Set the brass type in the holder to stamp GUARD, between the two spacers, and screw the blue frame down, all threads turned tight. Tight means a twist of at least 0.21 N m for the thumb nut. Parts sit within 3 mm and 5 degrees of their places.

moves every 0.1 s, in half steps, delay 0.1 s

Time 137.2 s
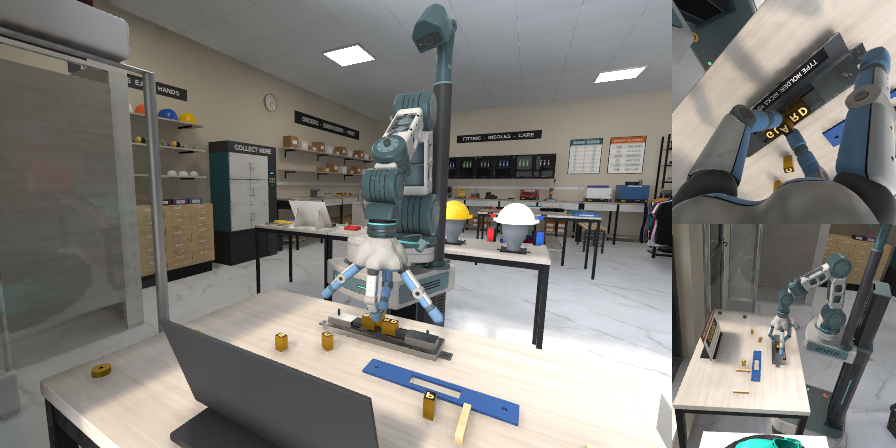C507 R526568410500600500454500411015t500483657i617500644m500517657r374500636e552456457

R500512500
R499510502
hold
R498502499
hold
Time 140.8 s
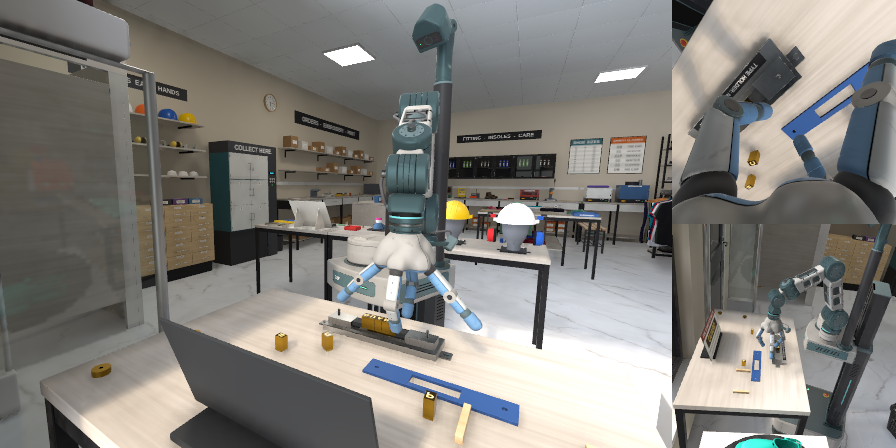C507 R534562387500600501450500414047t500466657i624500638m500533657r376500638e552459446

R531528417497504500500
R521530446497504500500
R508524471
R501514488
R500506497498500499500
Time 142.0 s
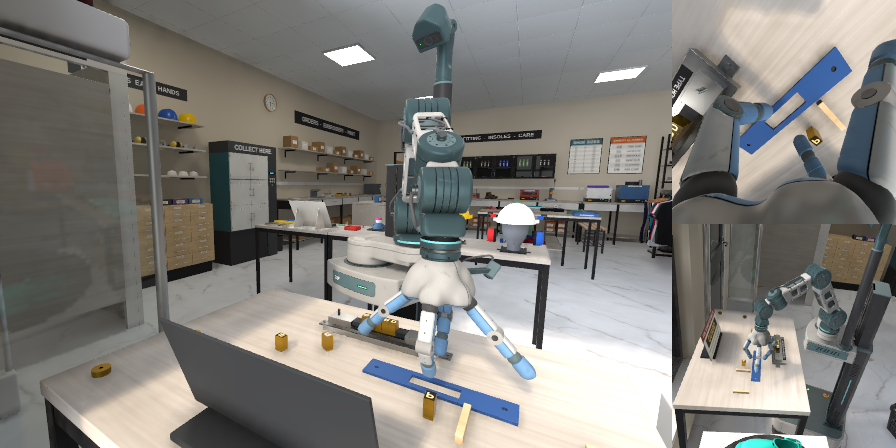C507 R541569368500600500447500415047t500466657i624500638m500533657r376500638e551467429

R500518503e505510496
R500534503500502500500
R500544503
R499540502
R500526500
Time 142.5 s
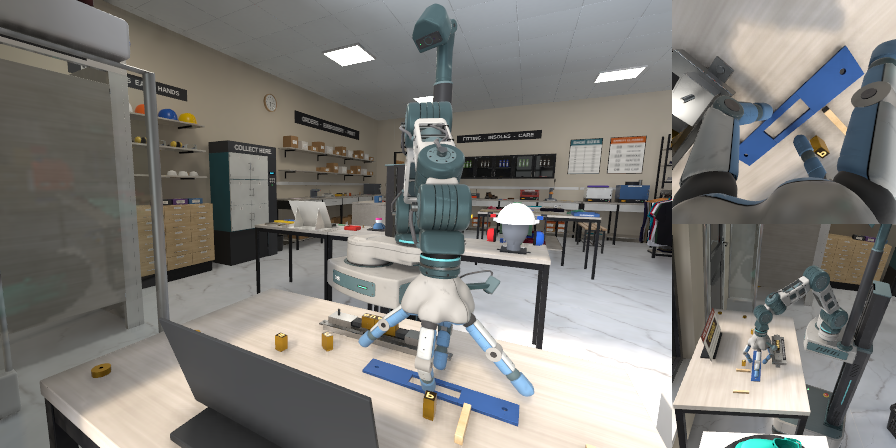C507 R541577368500600500446500416047t500466657i624500638m500533657r376500638e551470426

R502512501
hold
hold
Rt500504499i499500501m500493498r502500502
Rt500509497i496500504m500484494r505500505
Rt500514495i493500506m500478491r507500506
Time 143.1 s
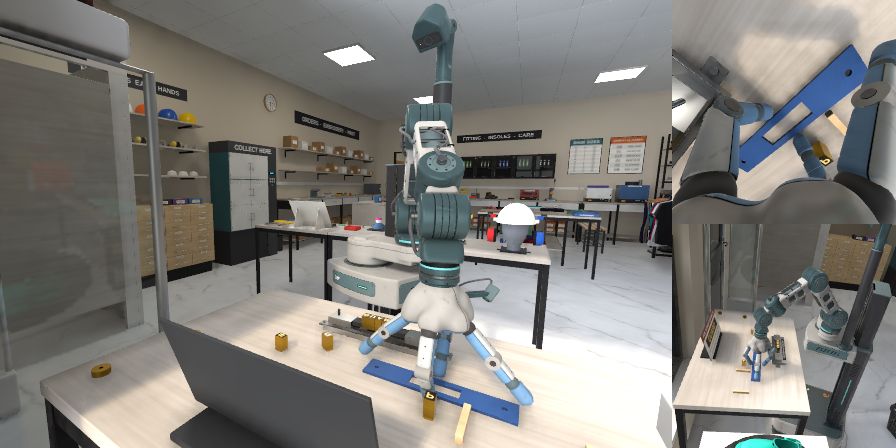C507 R541579368500600500446500416042t500469656i623500639m500530656r377500639e551470426

Rt500507497i493500506m500488495r507500506
Rt500503500i493500505m500494499r507500505
Rt500503500i494500505m500494498r507500505
Rt500504499i495500504m500493497r507500505
Ri494500504m500492496r507500505
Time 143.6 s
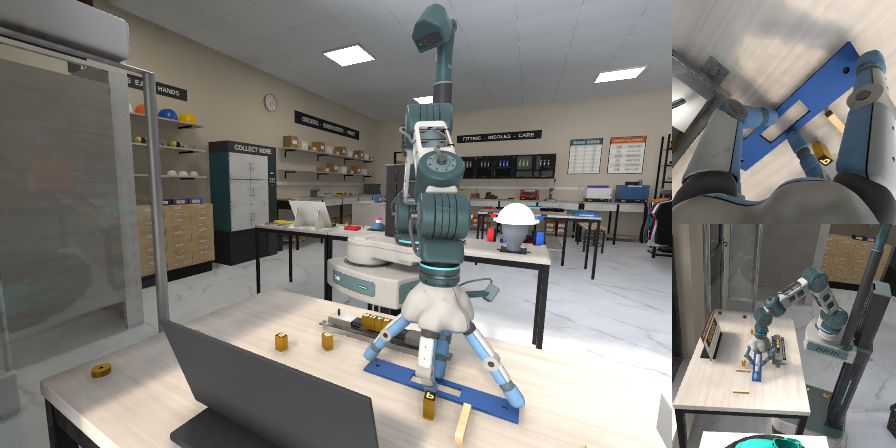C507 R541578368500600500446500416025t500476654i614500647m500520654r387500647e551470426

Rt500505498i498500502m500490495r507500504
Rt500506498i498500501m500489495r505500503
Rt500507497i497500502m500488494r504500502
Rt500506498i503500498r495500497
Rr492500495
Ri503500498r491500494
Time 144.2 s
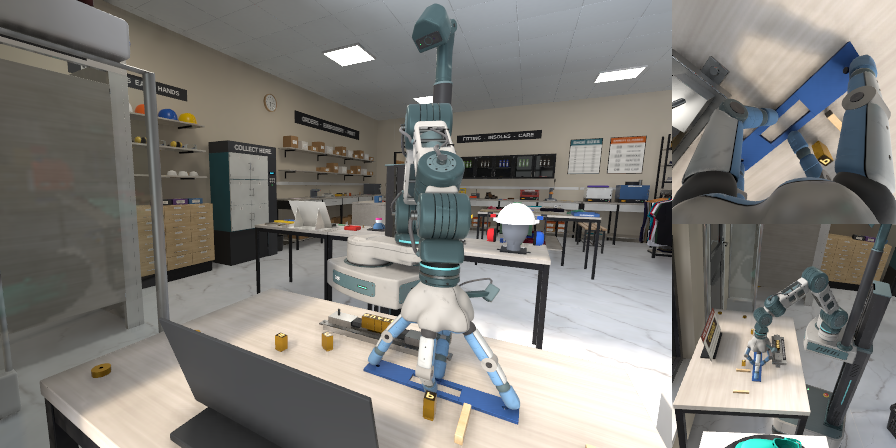C507 R541578368500600500446500416025t500476654i609500650m500520654r395500652e551470426

Ri503500498r493500495
Ri503500498r494500495
Rr494500495
Ri503500498r494500495
Ri503500497r493500494
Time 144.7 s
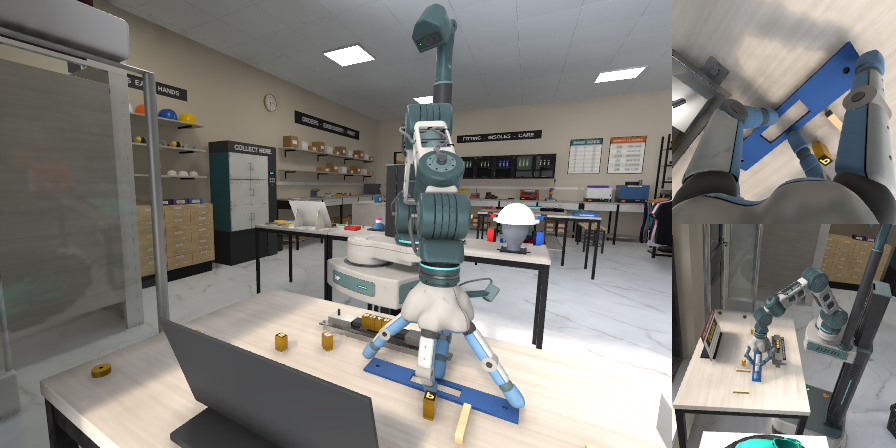C507 R541578368500600500446500416025t500476654i614500646m500520654r383500644e551470426

hold
hold
R500490500i503500497r496500496
R499472502r497500497
R495444511i503500497
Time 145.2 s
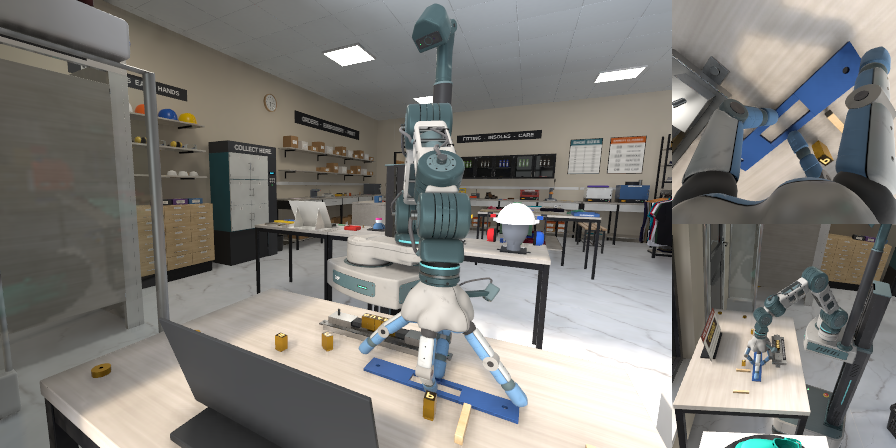C507 R541577368500600500446500416025t500476655i618500643m500520654r375500637e551469427

R488426528i503500497
R474436565t500507497i503500497
R461460600500498500500i503500497
R452482620
R450496624
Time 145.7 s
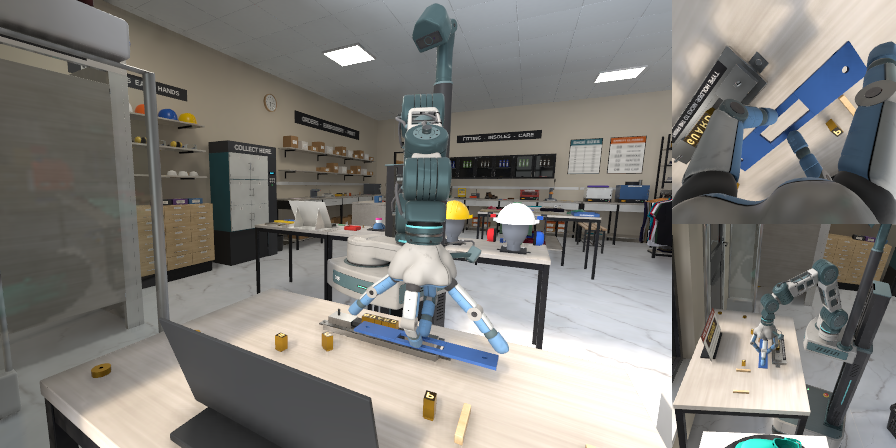C507 R536564381500600499447499415025t500475655i622500639m500520654r374500636e552461441

R455506613
R465510595
R476512566
R484512540
R491508516
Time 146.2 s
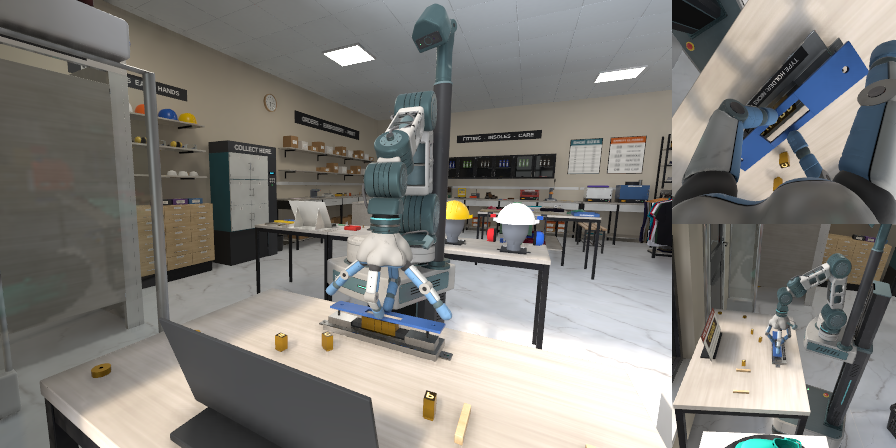C507 R526565407500600499447499415025t500475655i623500638m500520654r374500636e553456458

R497502505
R500500500502498501500
hold
hold
hold
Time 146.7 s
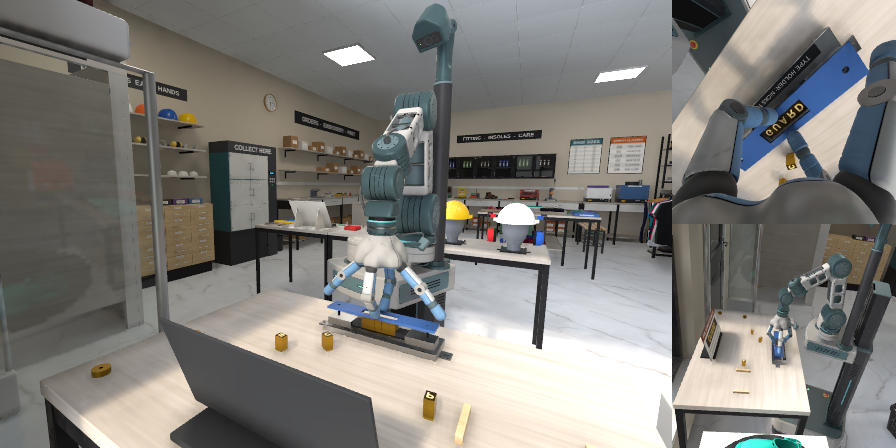C507 R525566409500600500448500415025t500475655i623500638m500520654r374500636e553456458

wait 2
R498500499
R498502499500502500500
R498504499
R500504500
R500504500
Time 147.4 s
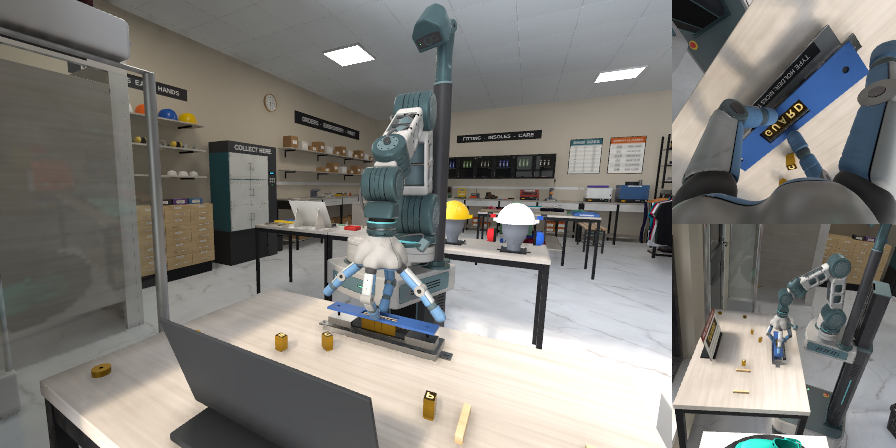C507 R525567409500600500447500415025t500475655i623500638m500520654r374500636e553456458

R500504500
R499504502
hold
R500502500
hold
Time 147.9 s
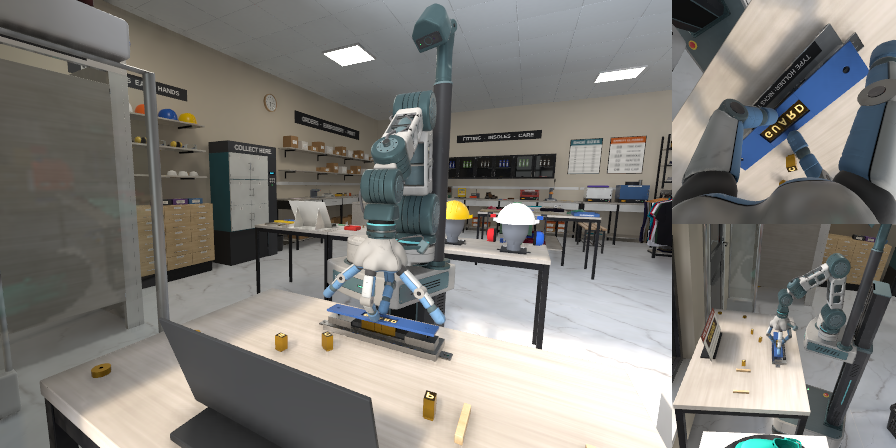C507 R525568409500600500447500415025t500475655i623500638m500520654r374500636e552456457

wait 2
R500502500
R500506500
R500508500
R499508502
R499508502
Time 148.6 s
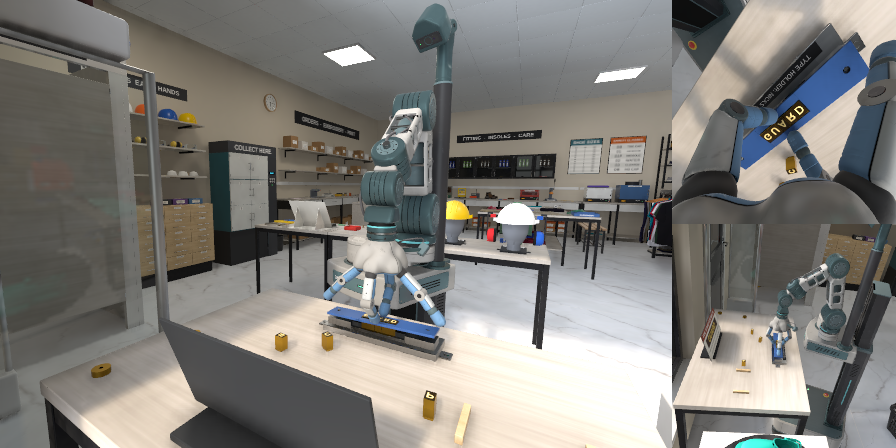C507 R525569409500600500447500415025t500475655i623500638m500520654r374500636e552456456

R500508500e502506494
R500506500
R500504500
hold
hold
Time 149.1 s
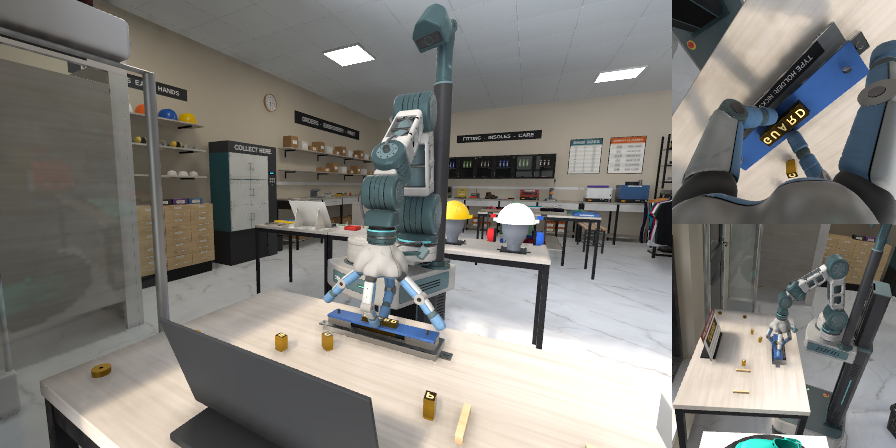C507 R525571409500600500447500415025t500475655i623500638m500520654r374500636e552457455

hold
Rt500504498i501500499m500494497
Rt500499500i499500500m500499500
Rt500498500i499500500m500502500
Rt500496500i500500501m500505500
Rt500488502i501500500m500514502r500500501
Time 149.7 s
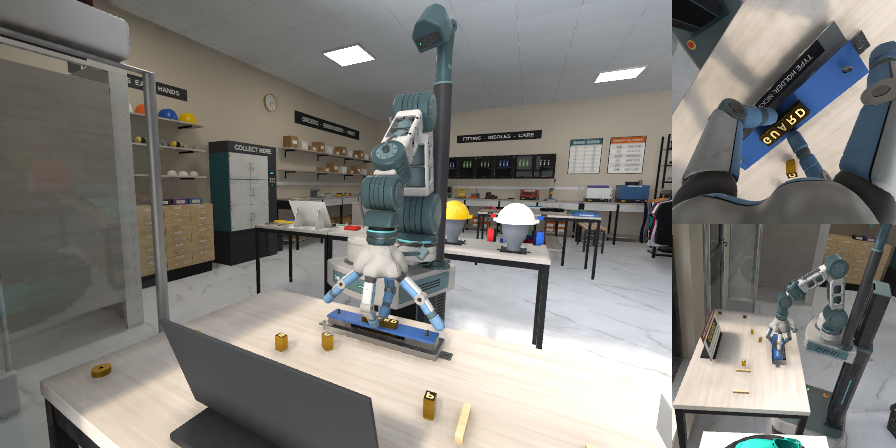C507 R525571409500600500447500415027t500474655i622500639m500520654r374500636e552457455

Rt500484502m500515503r501500501
Rt500490502m500513503
Rt500497501m500508502r501500501
Ri500500499m500505501r501500501
hold
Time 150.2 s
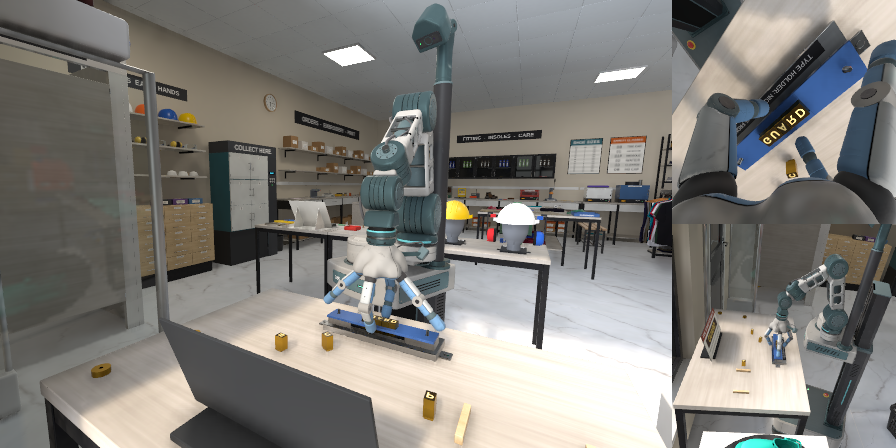C507 R525571409500600500447500415058t500460657i624500639m500537657r375500637e552457455

hold
Rt500499500
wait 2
R500492500
R500482500
R500470500
R499462502
R499466502
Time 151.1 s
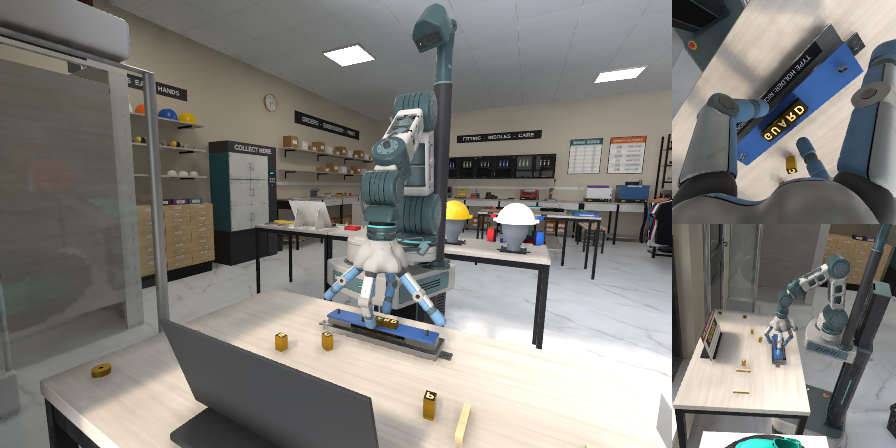C507 R525568409500600500447500415060t500460657i624500638m500539657r376500638e553456457

R500476500
hold
R500496500
hold
hold
hold
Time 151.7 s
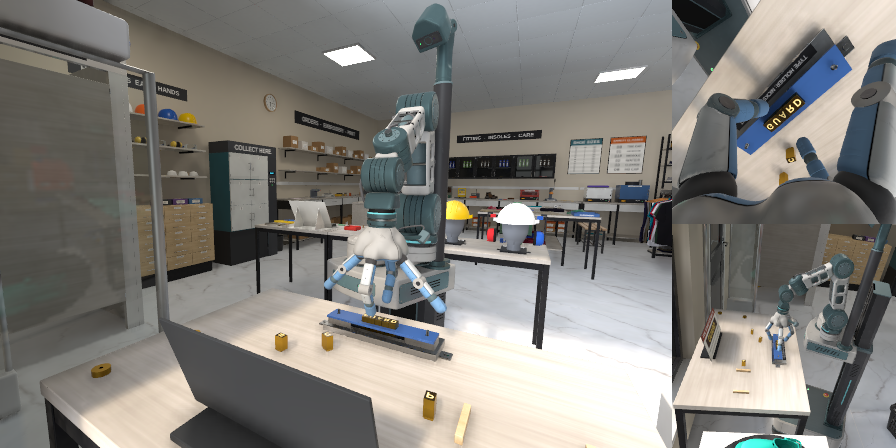C507 R525562409500600500447500415060t500460657i624500638m500539657r376500638e555456460

Rt500498501i499500501m500503501r502500502
Rt500485504i492500506m500516504r509500507
Rt500469505i481500514m500535505r519500514
Rt500458500i474500516m500541501r526500516
Rt500464496i478500513m500538496r522500513
Rt500478495i486500507m500524495
hold
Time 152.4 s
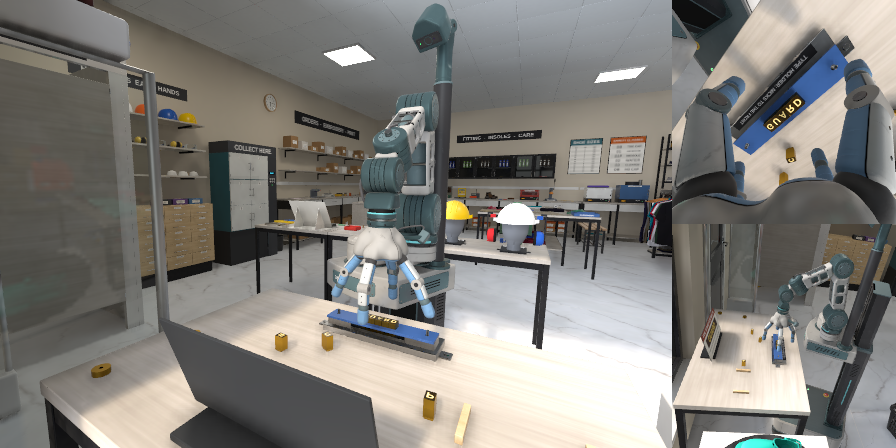C507 R525562409500600500447500415154t500412659i598500656m500585660r402500656e555456460

hold
hold
R487500501t500512500i487500500m500488500r513500500
R473500500500498500500m500488500
R447500502500492500500t500511500i489500500m500489500r511500500
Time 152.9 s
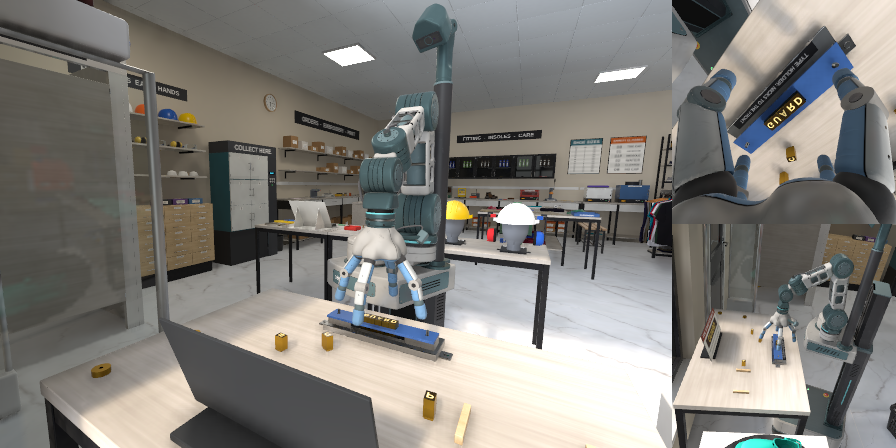C507 R523562409500600500447500415153t500414658i587500658m500586658r413500658e554456460

R426500502500482500500t500511499i489500499m500490499r510500499
R401500501500468500500t500512500i489500500m500490500r511500500
R386500503500456500500t500512500i489500500m500489500r511500500
R377500504500450500500t500513500i488500500m500489500r511500500
R377500504500446500500t500512500i488500500m500489500r511500500
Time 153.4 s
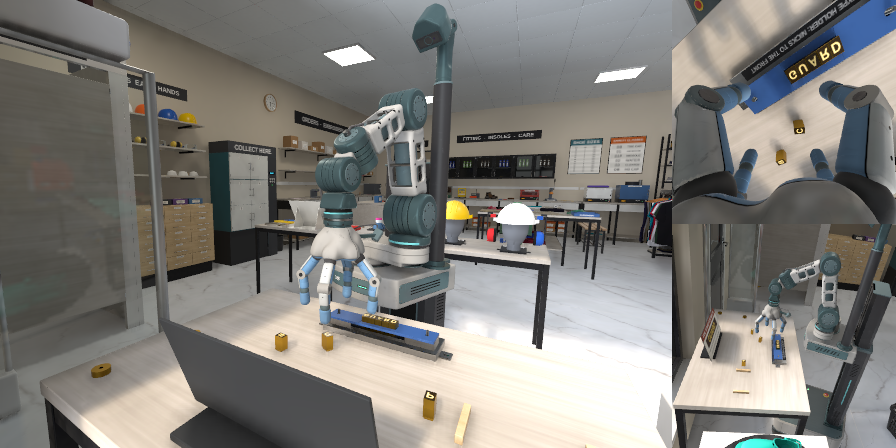C507 R500562409500600500471500404118t500433658i570500658m500570658r429500658e544456453

R378500503500446503500t500512500i489500500m500489500r511500500
R380500504500446503500t500512500i488500500m500489500r511500500
R380500504499446502500t500512500i488500500m500489500r511500500e421520474
R378500503500446500500t500512500i488500500m500488500r512500500
R380500504499448502500t500512500i488500500m500488500r512500500
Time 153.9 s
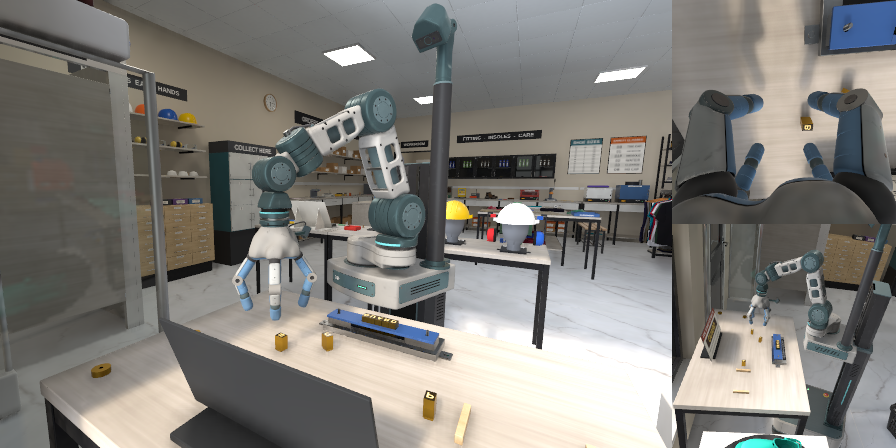C507 R468562410501600500520500402082t500453658i553500658m500554658r446500658e522460445

R378500503499448502500t500512500i488500500m500487500r512500500
R380502504499446502500t500512500i487500500m500487500r513500500
R383508503500446503500t500505500i487500500m500487500r513500500
R400522503500448503500i496500499m500495499r506500499
R423532502499450502500t500506498i493500497m500492497r508500497
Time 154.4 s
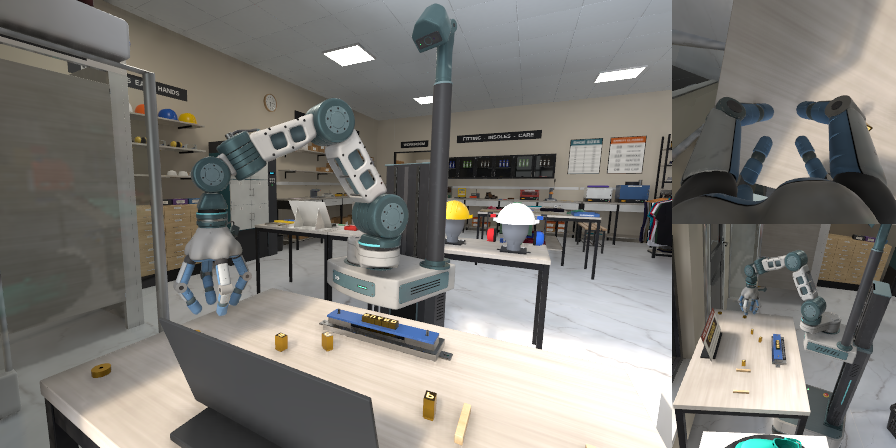C507 R437563411501600500563500423048t500468658i534500658m500535658r464500658e498466440

R451532500499460502500t500503500i496500500m500495500r505500500
R476526500499474502500t500504498i492500498m500492498r508500498
R493514500499488502500t500508497i485500495m500485495r515500495
Rt500501500i499500500m500499500r501500500
R500500500t500503500i496500499m500496499r504500499
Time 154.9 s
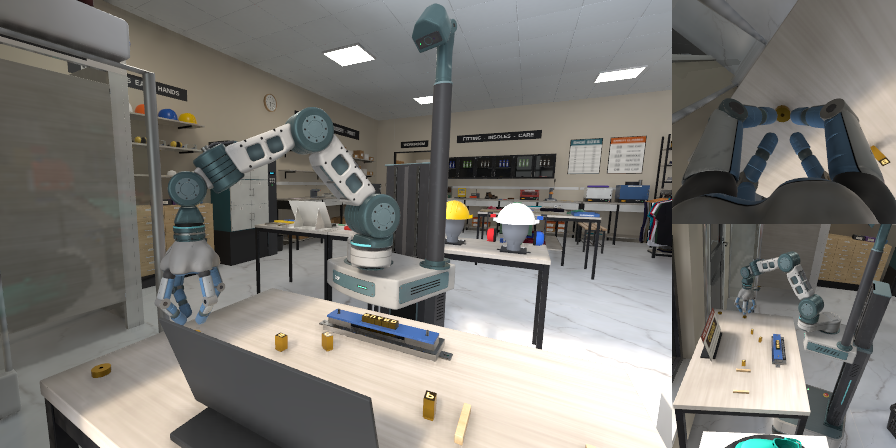C507 R428570411500600500581500441027t500476655i522500654m500522654r477500654e486472438

Rt500494502i508500503m500508503r493500503
hold
hold
Ri502500501
hold
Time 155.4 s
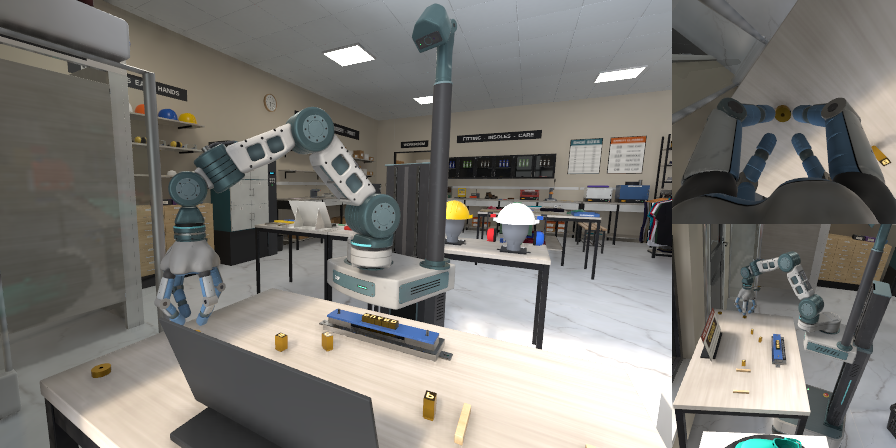C507 R428570411500600500581500441040t500470657i530500657m500529657r471500657e486472438

hold
R499508502
R497516500
R494530501
R494540501e487520494
R499536502e490520493
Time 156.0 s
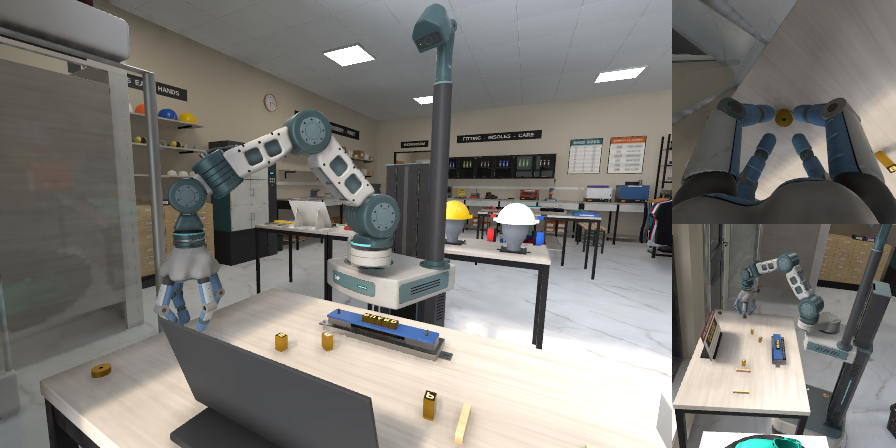C507 R427574411500600500581500441040t500470657i530500657m500530657r471500657e485473437

R500524500
hold
R500504500
hold
Rt500503499i495500498m500495498r505500498
Rt500506498i490500497m500490497r510500497
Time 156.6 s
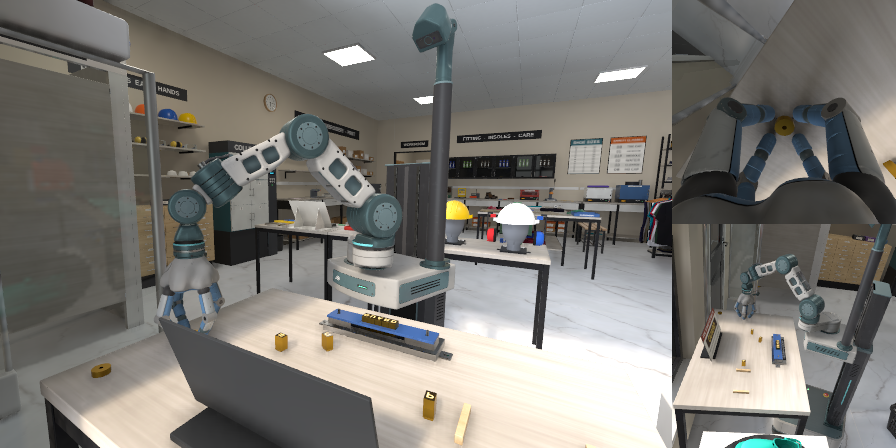C507 R427578411500600500581500441040t500470657i529500657m500530657r471500657e483476436

Ri490500497m500490497r510500497
Rt500504499
Rt500503500i496500499m500496499r504500499
Rt500502500
hold
Ri497500499r503500499
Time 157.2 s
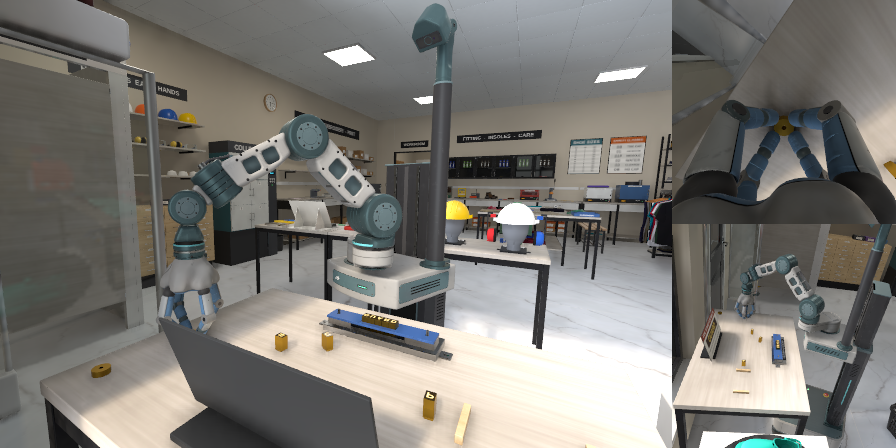C507 R427579411500600500581500441025t500478655i522500655m500521655r479500655e483476436

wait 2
R500486500
R500470500500498500500
R502444501500492500500t500501500i496500499m500496499r504500499
R510424500500484500500t500502500
R543420494500472500500t500499502i502500503m500503503r498500503
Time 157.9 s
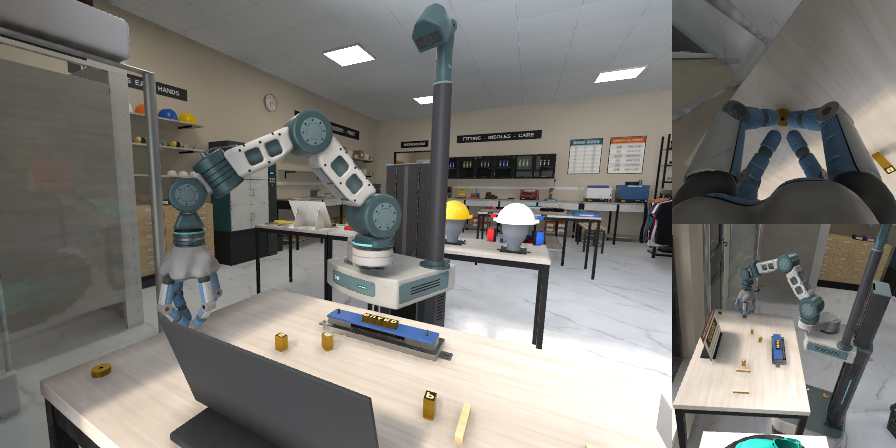C507 R427570411500600500583500444021t500478655i518500654m500518654r482500654e485473437

R581432489501462498500t500500502i502500503m500503503r498500503
R611460485501456498500t500501502i501500503m500501503r499500503
R625484485501454498500t500503500i498500501m500498501r502500501
R601498488501462498500t500505500i496500500m500496500r504500500
R551500494t500505500i495500500m500496500r505500500
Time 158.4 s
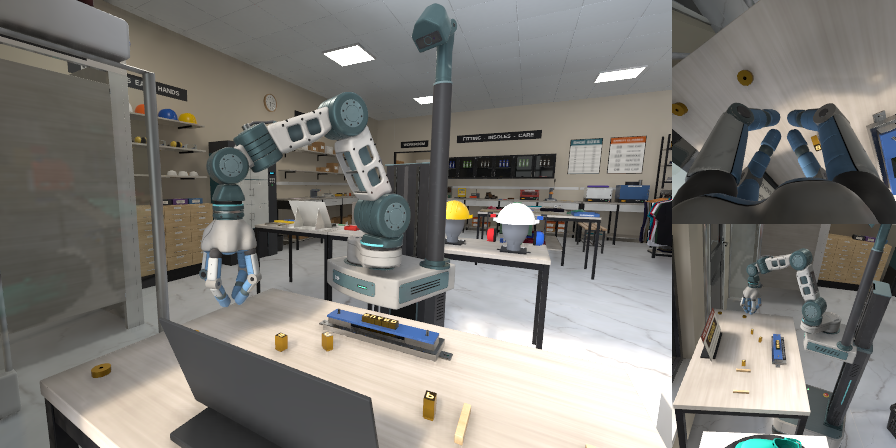C507 R452559408500600500597500477020t500480657i519500657m500519657r481500657e505463441

Rt500504500i495500500m500496500r505500500
Rt500505500i495500500m500496500r504500500
R499500502500500500500t500505500i495500500m500496500r505500500
R500500500t500505500i495500500m500496500r505500500
Rt500505500i495500500m500496500r505500500
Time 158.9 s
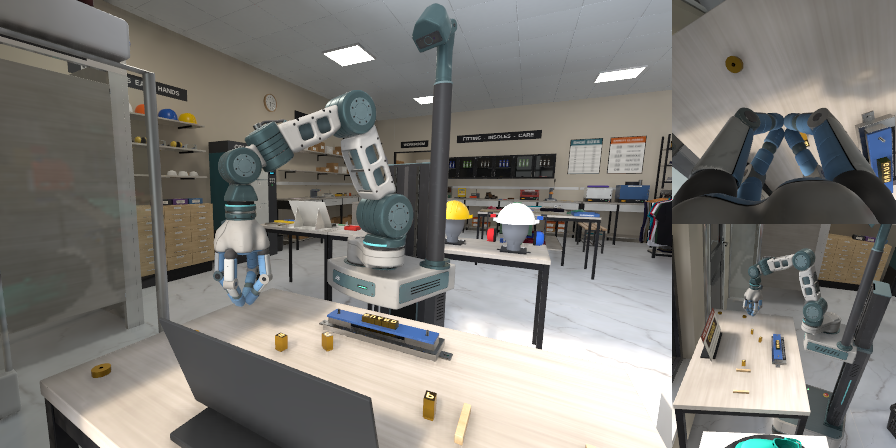C507 R455559408500600500598500481006t500488658i512500658m500513657r488500658e510461441

Rt500499500i502500500m500502500r498500500
R492500501t500487500i516500499m500514500r484500499
R480502503500498500500t500483499i518500499m500516499r482500499
R459506506500496500500t500486499
R441510507500494500500m500507500
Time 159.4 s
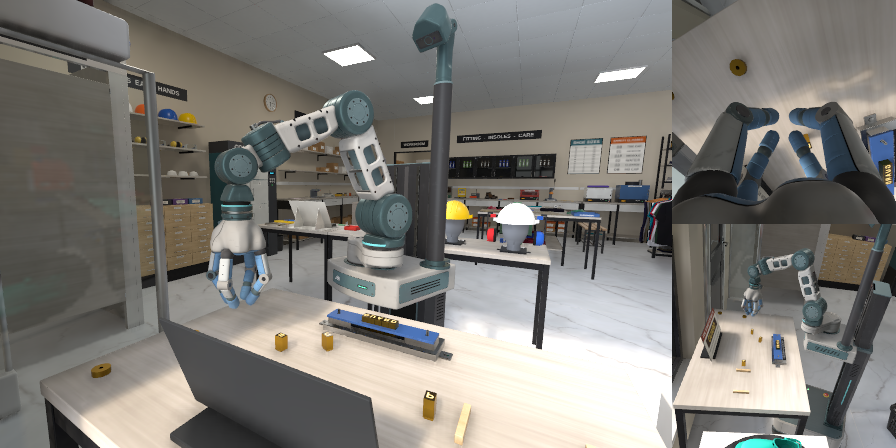C507 R452559408500600500598500482031t500475658i525500658m500525657r475500658e509462441

R420514510500494500500
R406520512500494500500
R412530511
R430540509499496502500
R457536506499494502500
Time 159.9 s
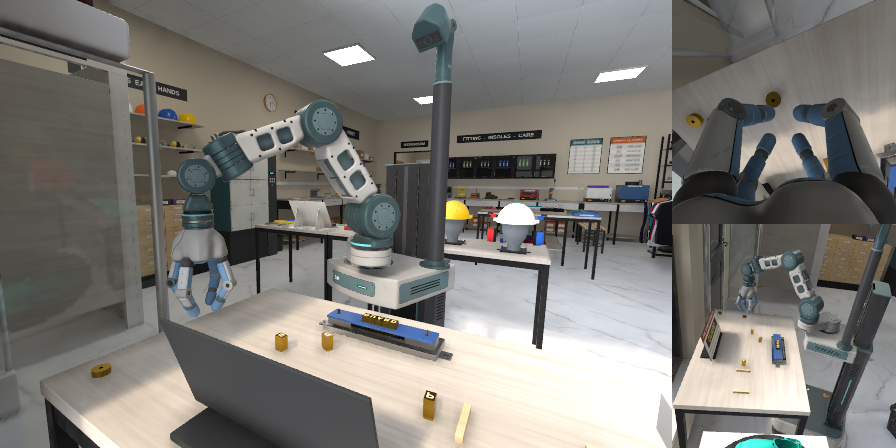C507 R430566411501600500599499487040t500471657i530500658m500529658r470500658e488469439

R476526503
R490514500
R497506500
hold
hold
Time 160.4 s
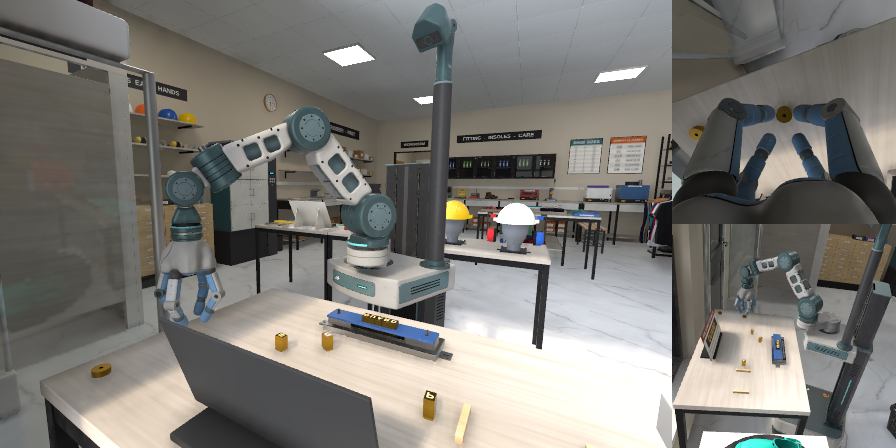C507 R427570411500600500599500489040t500471657i530500658m500530658r470500658e484471438

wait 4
R500508500
R500518500
R498530499
R498538499
R500534500
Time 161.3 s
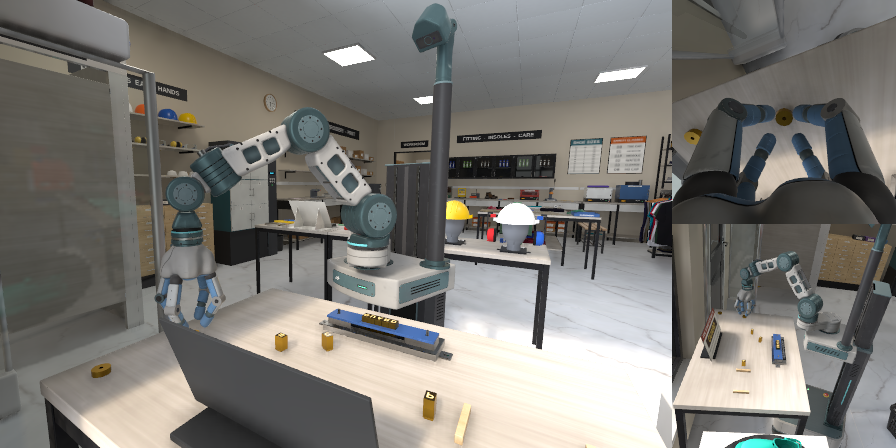C507 R426574411500600500599500489040t500471657i530500658m500530658r470500658e482473437

R500524500
R500512500
hold
hold
Rt500504500i495500500m500495500r505500500
hold
